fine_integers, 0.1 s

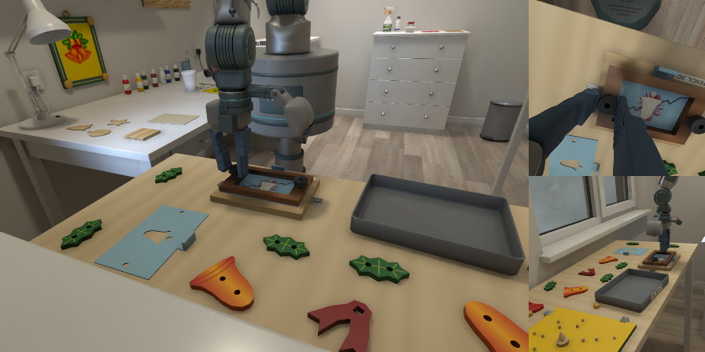R 571 -1 47, 0 0 -100, 17 99 0, 29. Base. Camera 1124 212 340, -85 -24 -47, -26 97 -3
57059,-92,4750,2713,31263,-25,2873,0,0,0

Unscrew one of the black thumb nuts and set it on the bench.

56249,-167,4823,-5223,31074,-26,2493,2,-5,0
